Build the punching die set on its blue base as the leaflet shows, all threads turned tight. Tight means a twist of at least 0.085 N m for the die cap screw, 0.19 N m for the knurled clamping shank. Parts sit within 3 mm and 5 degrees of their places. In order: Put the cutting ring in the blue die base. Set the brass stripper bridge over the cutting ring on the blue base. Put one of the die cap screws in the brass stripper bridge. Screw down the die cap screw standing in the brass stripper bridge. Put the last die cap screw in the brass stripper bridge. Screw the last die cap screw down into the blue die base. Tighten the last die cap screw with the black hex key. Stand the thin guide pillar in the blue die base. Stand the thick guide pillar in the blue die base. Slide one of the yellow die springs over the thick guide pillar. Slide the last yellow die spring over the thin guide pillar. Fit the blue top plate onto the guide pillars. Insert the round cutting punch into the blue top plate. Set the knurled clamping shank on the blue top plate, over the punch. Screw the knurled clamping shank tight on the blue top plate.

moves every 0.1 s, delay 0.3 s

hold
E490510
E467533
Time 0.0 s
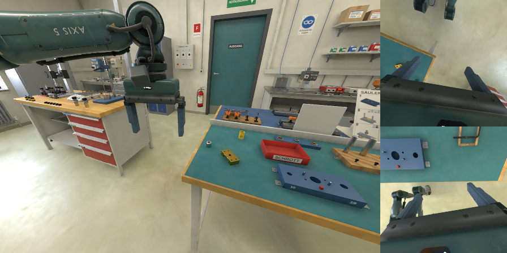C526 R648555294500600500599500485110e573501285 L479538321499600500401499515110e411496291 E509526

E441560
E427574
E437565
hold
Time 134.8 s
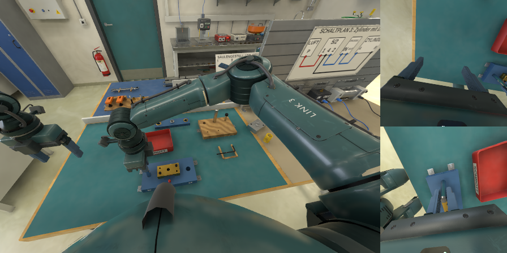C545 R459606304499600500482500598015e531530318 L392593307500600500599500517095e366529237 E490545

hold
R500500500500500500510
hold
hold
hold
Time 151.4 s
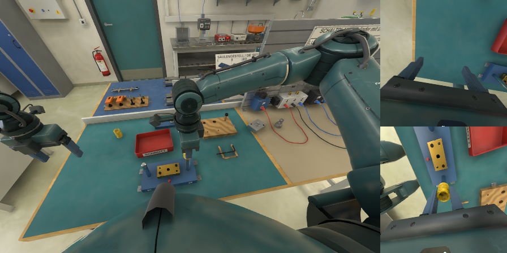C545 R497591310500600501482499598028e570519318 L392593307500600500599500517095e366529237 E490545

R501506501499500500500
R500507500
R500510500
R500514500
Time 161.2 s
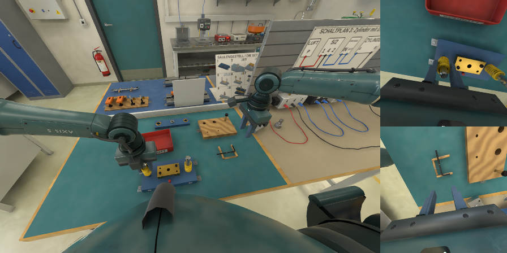C545 R554594336500600499482501598038e615527293 L459610304500600500598500517028e392527283 E490545

L500502500
hold
hold
L500501500500500500510
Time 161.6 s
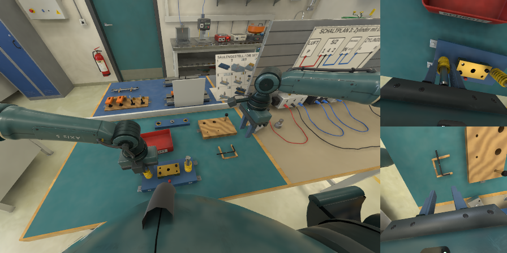C545 R554593336500600499482501598038e615527293 L459615304500600500598500517028e393529284 E490545

hold
hold
hold
hold
hold
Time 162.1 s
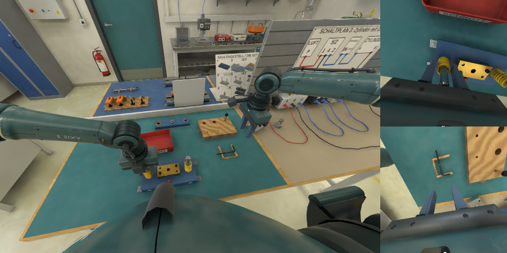C545 R554594336500600499482501598038e615527293 L459616304500600500598500517038e393529284 E490545

L500483500
L499466500
L495455501
L487455502
L473463504
L460474505e474490467
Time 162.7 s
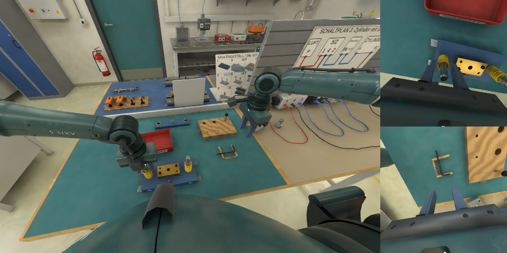C545 R554593336500600499482501598038e615527293 L458609304500600501598500517038e392525282 E490545

L452484506e472496463
L448488507e472502461
L446490507e476507463
L445490508e480507465
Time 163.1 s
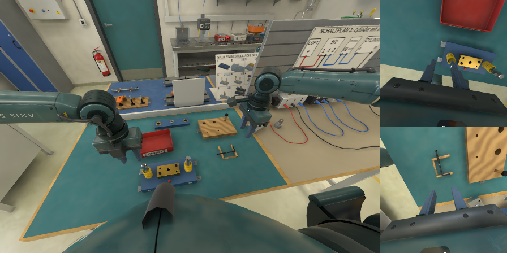C545 R554593336500600499482501598038e615527293 L448593306500600500598500517038e383519272 E490545

L445490508e484507468
L449491507e487505471
L467494504
hold
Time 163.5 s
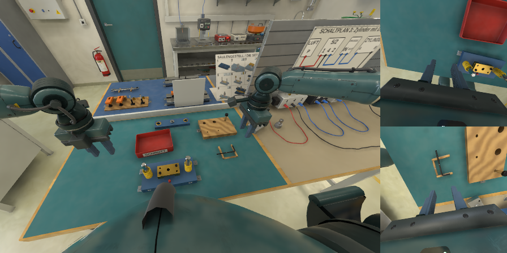C545 R554593336500600499482501598038e615527293 L426588309500600500598500517038e373521256 E490545

hold
L501500500
B500500501
B500500510
